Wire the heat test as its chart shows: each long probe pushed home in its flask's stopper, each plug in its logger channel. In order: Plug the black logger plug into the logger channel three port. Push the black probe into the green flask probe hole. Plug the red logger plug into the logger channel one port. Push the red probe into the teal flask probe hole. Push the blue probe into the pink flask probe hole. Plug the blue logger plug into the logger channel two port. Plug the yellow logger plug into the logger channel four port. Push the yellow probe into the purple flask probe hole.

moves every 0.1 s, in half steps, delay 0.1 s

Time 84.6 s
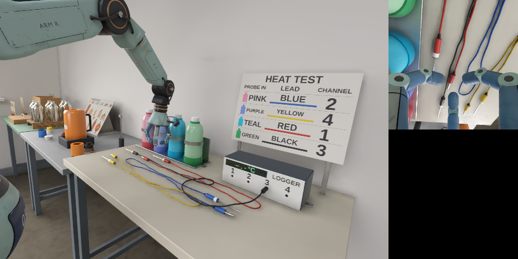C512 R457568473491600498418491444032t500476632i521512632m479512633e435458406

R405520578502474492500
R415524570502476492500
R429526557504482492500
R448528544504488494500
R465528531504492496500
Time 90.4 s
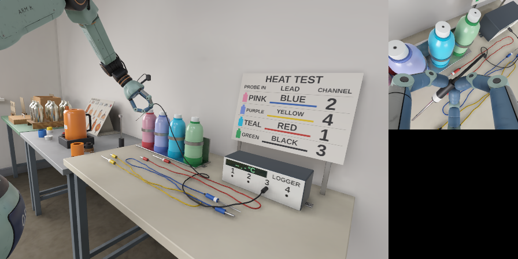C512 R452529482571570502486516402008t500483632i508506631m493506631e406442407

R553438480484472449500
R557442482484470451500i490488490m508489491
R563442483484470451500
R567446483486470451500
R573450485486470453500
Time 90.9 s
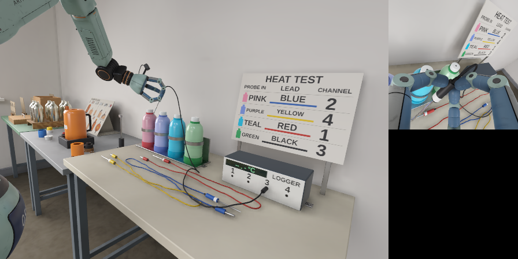C512 R468512478592534518518502402008t500483632i508506631m493506631e407435401

R583454490488472459500t500515489i491488490m507489492
R586460496490474464500
R586470502491478470500
R580482507493484478500
R566492511495490486500
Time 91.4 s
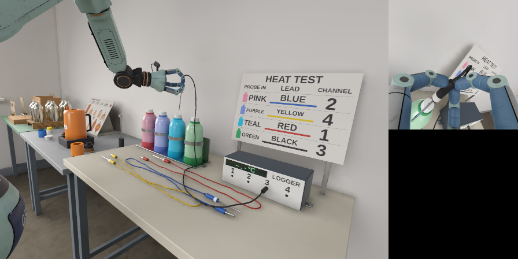C512 R491500477593505538538483409008t500483632i508506631m493506631e418433396

R551500514498494492500
R536502512
R524502507500498498500t500511492i496490495m501492497
R510502504
Ri496491495m500492497
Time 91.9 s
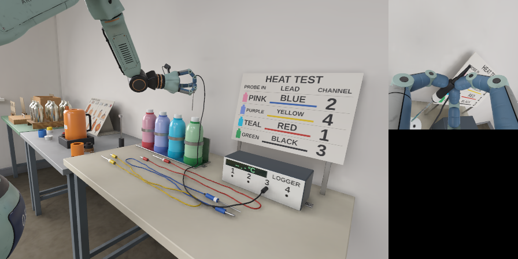C512 R502500480591501541540479411008t500483632i508506631m493506631e425437397

Rt500511494i491494492m509493492
hold
hold
hold
hold
R504502494500500498500
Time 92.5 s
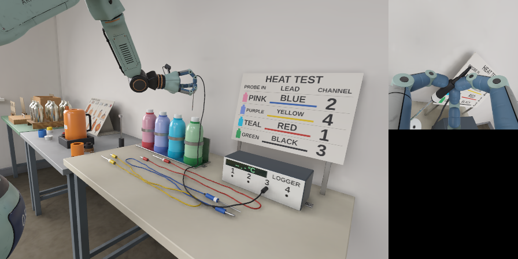C512 R502500480591501541541479411008t500483632i508507631m493506631e425437397

R507506488498500496500
R509512484498500494500
R509518482498500492500
R507520488
R504518494
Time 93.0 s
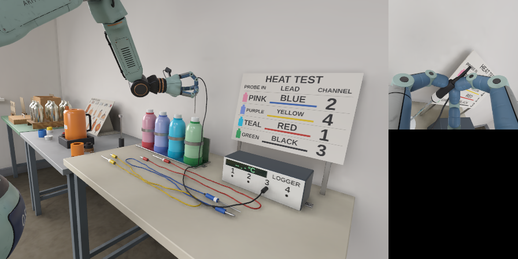C512 R503503477591497541540476411008t500483632i508507631m493506631e427439397

R502516498500500498500
R500514500
R500514500
R500516500
R500524500
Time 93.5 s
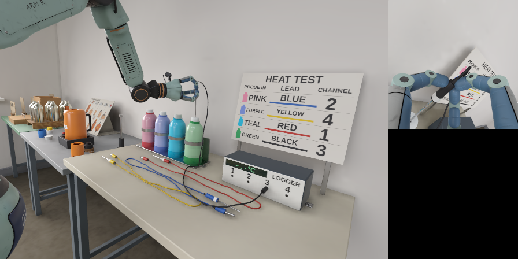C512 R504507477591496541539476411008t500483632i508507631m493506631e428441399

R500530500
R500534500
R500536500
R500532500
R498536500t500511494i490492492m509492492
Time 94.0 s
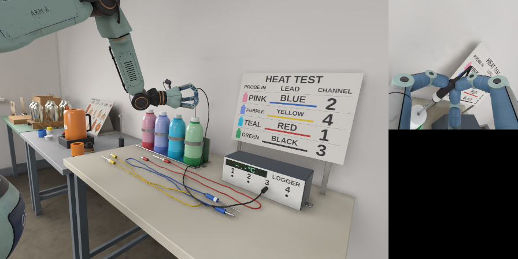C512 R504515477591496541539476411009t500484632i509507631m494507631e429447402

R498544500t500512493i487490489m510490490
R496550502t500513492i485489488m511489489
R496546500t500513491i484488486m511488487
R498538500
R498542500
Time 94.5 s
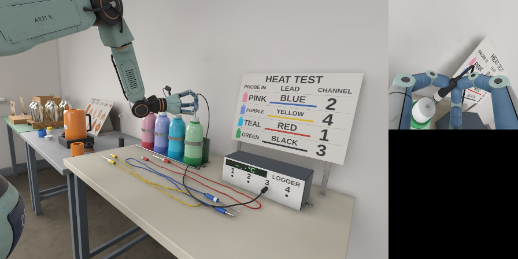C512 R504521476591495541539477411009t500484633i510509632m496508631e431452405

R496536500
R496524500
R494518500
hold
hold
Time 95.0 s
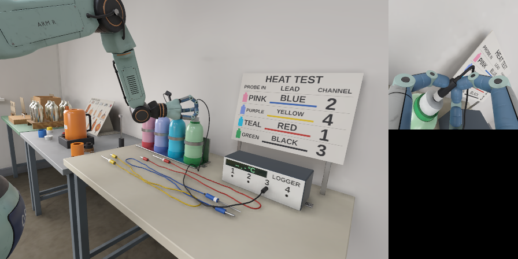C512 R504527476591496541539477411009t500485632i510509632m496508631e432456407

hold
hold
R494512502
R494516502
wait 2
R498506500t500507496i492493494m506493494
R500502500500500500500t500501500i499500500m501500500
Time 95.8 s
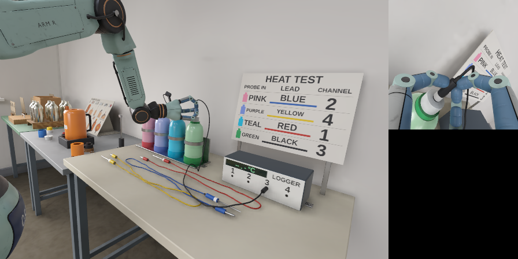C512 R504527476591495541539477411009t500485632i510509632m496508631e432457408

R498498500t500498500i502501500m498501500
R496496498t500496500i504502500m496502500
R492496496t500490500i510504500m486506500
R486496495t500489500i510503500m484505501
R478494491t500495500m488503501
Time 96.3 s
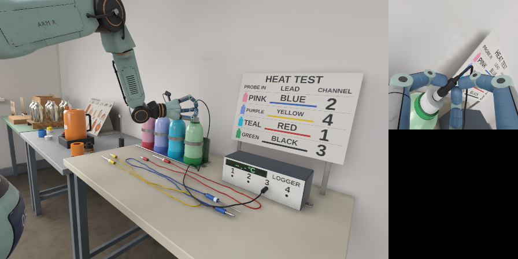C512 R504527476591495541539477411018t500480633i513511632m492511631e431455407

R469494487t500500499i504500500m494500501
R457496480
R445498478500502500500t500502500m499499500
R439498477500506504500
R433504481500512510500
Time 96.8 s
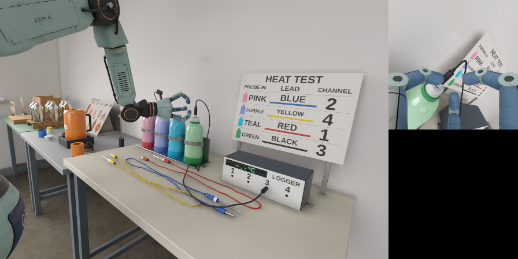C512 R494525472591496541539477411033t500475632i521512632m480513632e427451407

R428514487501526520500
R426526493503538532500
R432534499504544542500
R442538504510544548500
R452540506514544555500
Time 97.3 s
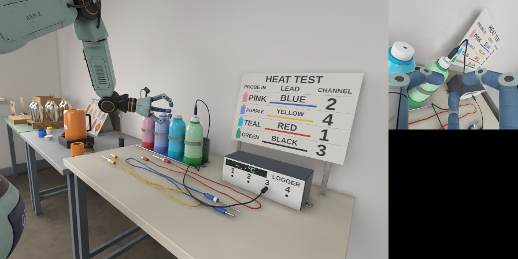C512 R475531467597517517520485403032t500476633i521512632m479513632e412447409

R456540508517542559500
R462538510519538559500
R466538509521536559500
R470540509523536559500
R474544509525536561500
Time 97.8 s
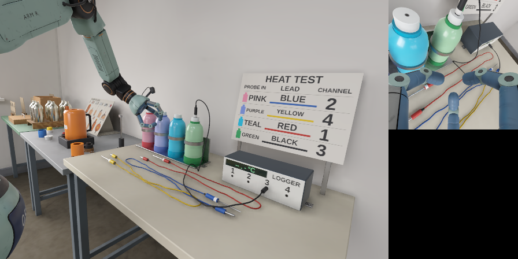C512 R463543469577563490486502401032t500476633i521512632m479513632e410446409

R476546507525534561500
R476550507527534559500
R476556507530536557500
R478560507528536555500
R480560507526532547500
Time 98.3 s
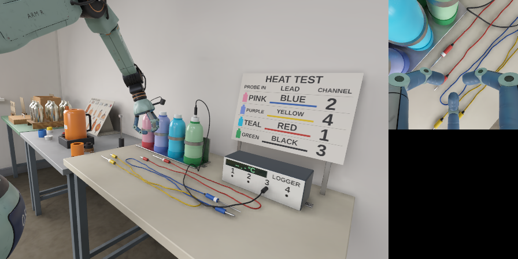C512 R454557471530595492451508413033t500476633i521512632m479513632e419447407

R484560505522530537500
R490556502515524527500
R494550500511516518500
R496538498506508510500
R498524498
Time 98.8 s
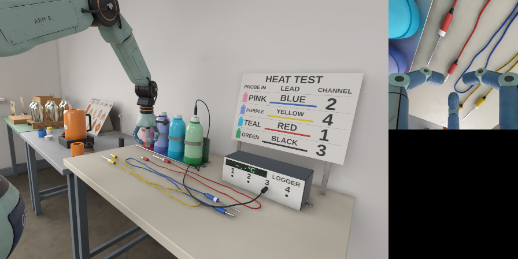C512 R449572474499600506430504429033t500476633i521512632m479513632e428453407

R498512498502500502500
R500506498
hold
R500500500
Rt500501503i492496503m508495503
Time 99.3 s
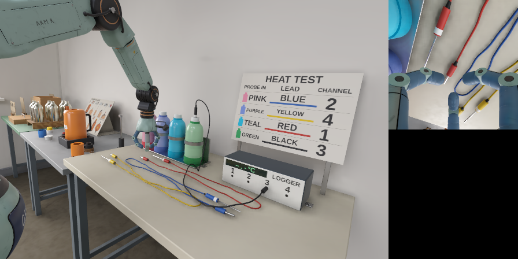C512 R449575474497600508429503430033t500476633i521512632m479513632e429454408

hold
Ri492495503
Rt500500502i492495502m508495502
Ri492495501m508495501
Ri492495501m508495501
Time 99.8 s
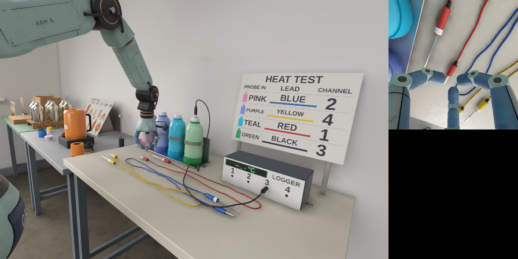C512 R448575474497600508429503430018t500477636i512507637m488507636e429454408

Rt500500502i492495501m508495501
Ri493496501m507496501
Rt500499501i496498502m504498502
Rt500499501i498500503m502500503
Ri500501504m500501504
Rt500499502i501502504m499502504
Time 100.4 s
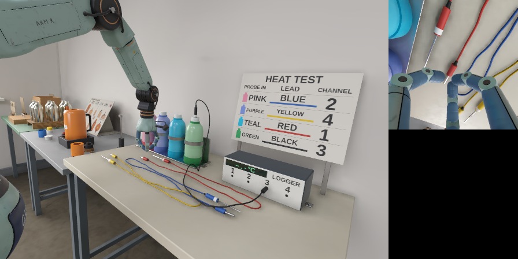C512 R448575474497600508429503430010t500476639i507502642m493502642e429454408

Rt500498502i501502503m498502504
Rt500498502m500501502
R498506498t500495504m499501501
R496510496t500495504
R496516494500498500500
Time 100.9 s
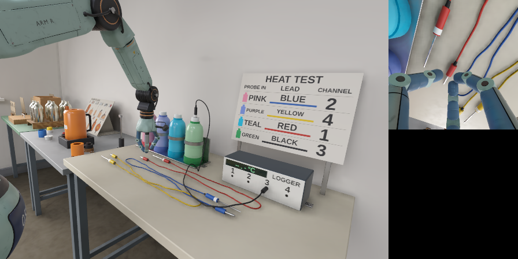C512 R448576473497600508429503430015t500472643i508505646m492504646e429454408

R494522494500496500500t500495503
R494530494498494500500
R496534496
R498530496500498498500
R500522498502498498500
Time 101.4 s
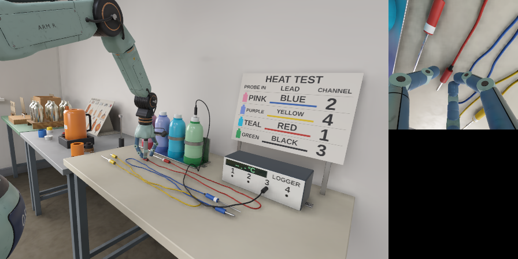C512 R447583472497600507431503427020t500466647i508505646m491505646e429458410

R498516500
R500512500
hold
hold
hold
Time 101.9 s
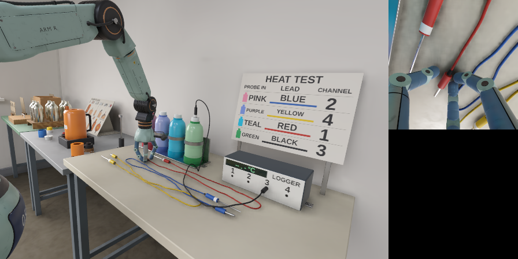C512 R447586472498600507432504427020t500466647i508505646m491505646e429460411

Rt500503502i499499500m502499500
hold
Rt500504502
Rt500505501
Rt500507500
Rt500507499i499500500
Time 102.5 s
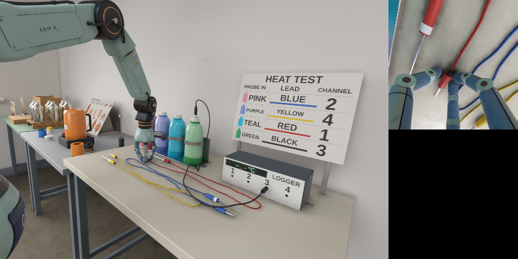C512 R447586472498600507432504427015t500470649i508504646m493504646e429460411

Rt500508499
Rt500508499
Rt500508499
Rt500508498
Rt500510497m501498500
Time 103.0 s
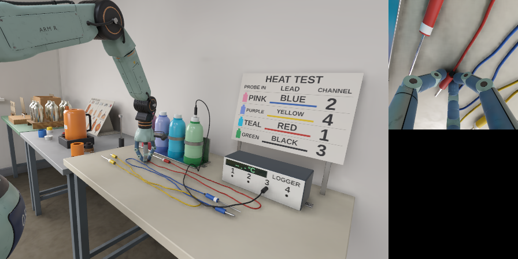C512 R447586472498600507432504427010t500479649i507505647m493505647e429460411

Rt500511496i498497499m502497499
R500498500t500512495i498495499m503495499
R502484496t500513493i497493498m504492497
R506466490498504502500t500514493i497491497m504491496
R519450477498514502500
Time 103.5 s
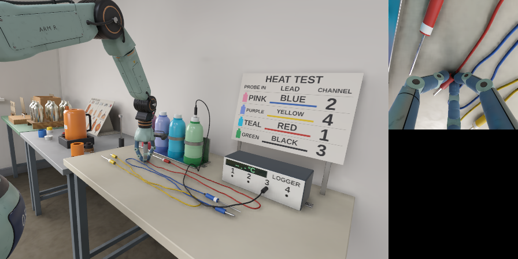C512 R447584471498600507432504427008t500484647i508506648m492507648e429459410

R534444463498522502500t500503500i499498499m501497498
R550448444496532502500t500505499i499497498m501495498
R565456429496540502500t500507498i499496498m501493497
R571466423496544502500t500510497i499495498m503491497
R573474421496548504500t500508497m503493497
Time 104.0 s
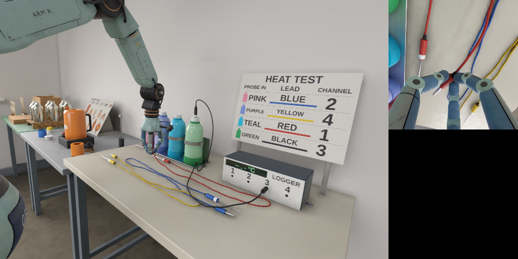C512 R458571459498600506416501445006t500485648i507505647m492505647e434447400

R573484423496548502500t500499500i499500500m502500500
R573490427498546502500t500497500i499501500m501503500
R546496454498530500500i499502500
R517498483m500502500
R500500500
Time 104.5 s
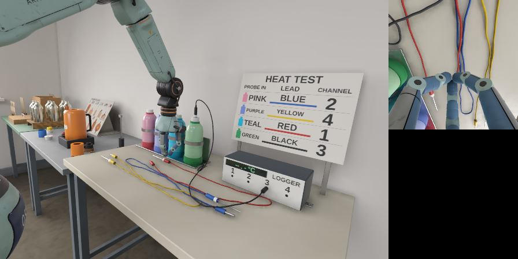C512 R476567441497600505402498482003t500487646i507503646m493503646e442441390

R500500500500500500500
R500500500
R500500500m501501500
hold
hold
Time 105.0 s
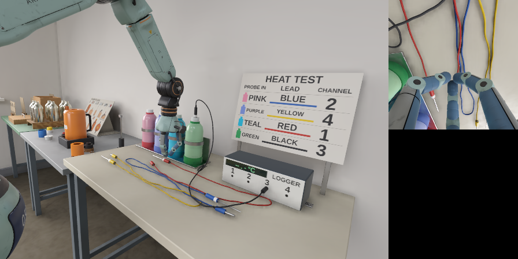C512 R476567441498600505402498482004t500487646i507504647m492504646e442441390

hold
R498498500t500499500i501500499m499501499
R490488500500498500500t500494494i514508486m486508486
R480478501500494500500t500489486
R465476517502486498500m488507489
R452480538502476496500t500493492
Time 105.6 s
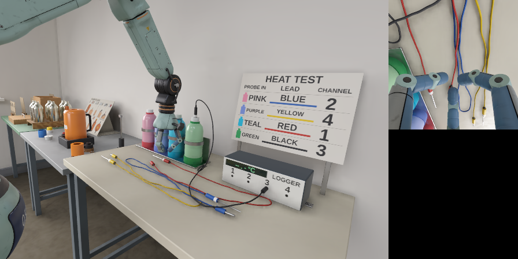C512 R473564441498600505402499479023t500480637i517509634m483509634e440439389

R445494562502470496500
R443512574502468498500t500499500
R453530568502472498500t500499501
R466542553504478498500t500501500
R479546531504486498500t500500499
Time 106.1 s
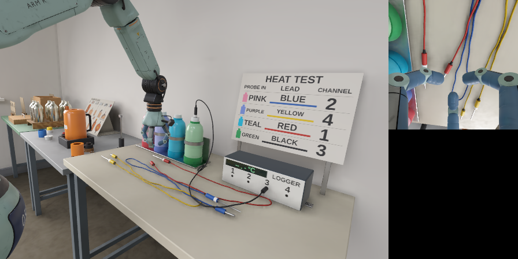C512 R460566457499600506411502455033t500475633i521512633m479512633e433442396

R489542516502492498500t500500499
R496530508
R498520502
hold
hold
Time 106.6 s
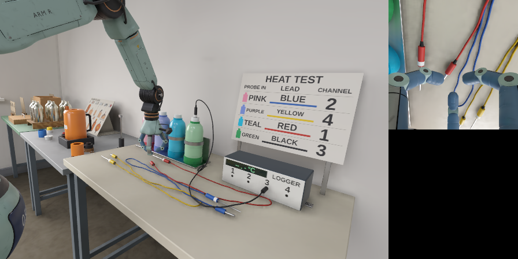C512 R457575461500600508414504450033t500476632i521512633m479512633e433448402

hold
Rt500502503i492496502m508496502
hold
Ri492495502m508495502
Rt500500502i492495502m508495502
Ri492495501m508495501
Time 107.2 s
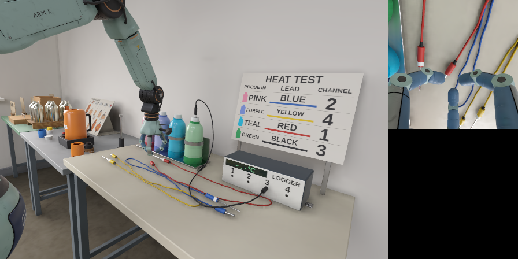C512 R457575461500600508413504450021t500477635i515509635m486508635e433449402

Ri492495501m508495501
Rt500499502i492495501m508495501
Ri492496501m507496501
Ri495498502m504498502
Rt500499501i497500503m502500503
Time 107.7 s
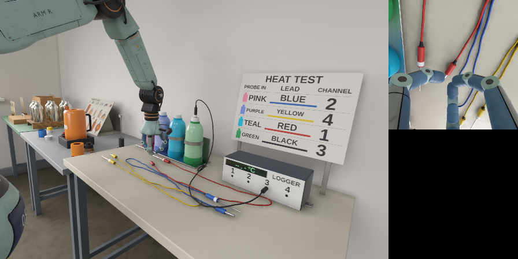C512 R457575461500600508413504450009t500476638i506502639m494502639e433449402

Ri499501503m501502503
Rt500499501i501502504m500502504
R500502500t500501500i499501501m501501501
R500506500t500499502i500501502m500501502
R498510498t500496504i501501502m499501502
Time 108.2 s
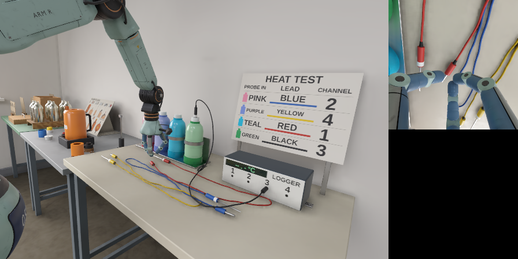C512 R457575461500600508413504450011t500476639i507504645m493504645e433449402

R496516496
R496524494t500496503
R498530496500502502500t500495503
R498532496t500495503
R498528498
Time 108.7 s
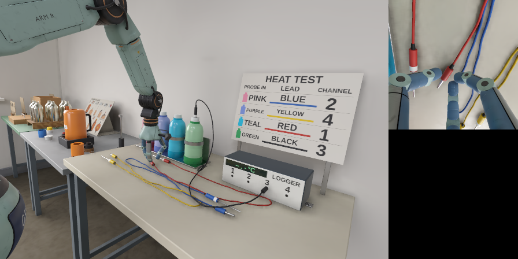C512 R457581460499600508413503451018t500469645i509505647m491505647e434452403

R500522498
R500516500
R500510500
hold
hold
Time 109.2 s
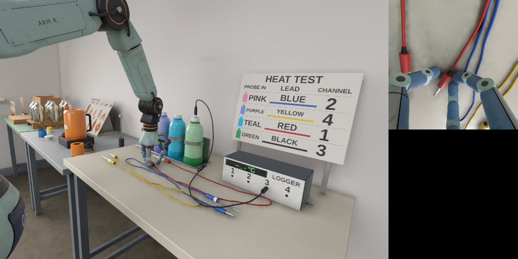C512 R456586459499600508413503451020t500466646i509505647m491505647e435455405

hold
R500498498500502498500
hold
hold
R500502498
hold
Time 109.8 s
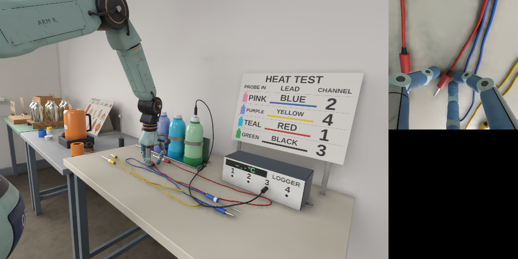C512 R456586459500600508413504452020t500466646i509505647m491505647e435455405

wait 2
Rt500503502i498499500m502499500
hold
Rt500503502
Rt500504502
Rt500506501
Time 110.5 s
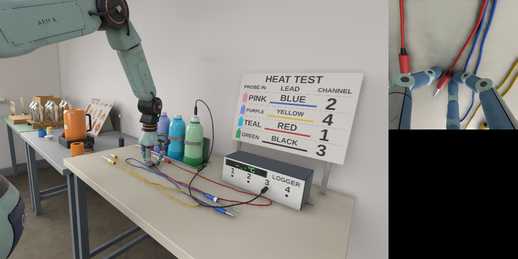C512 R456586459500600508413504452016t500469648i507504647m493504647e435455405

Rt500507500
Rt500509499
Rt500509498
Rt500509498
Rt500511497m501499499
